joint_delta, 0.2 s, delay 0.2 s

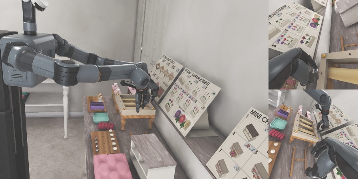R joints 76 42 -71 78 105 -54 -34, 649 -20 253, 0 0 -100, 23 97 0, 42, tips 17 17 124, 26 76 124, 6 76 125, -13 40 66. L joints 43 49 -37 76 65 -55 -13, 713 296 194, 5 8 -99, -83 55 0, 2, tips 17 -33 123, 25 -59 125, 6 -44 66, -13 -42 59. Torso joints 744. Base. Camera 677 -1238 759, -5 95 -32, 99 8 8

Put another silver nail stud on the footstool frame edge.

R500500500501500500500501t500500500i500500500m500499500r500501499 L500487491480492511493498t501496499i500504499m500500500r500500501
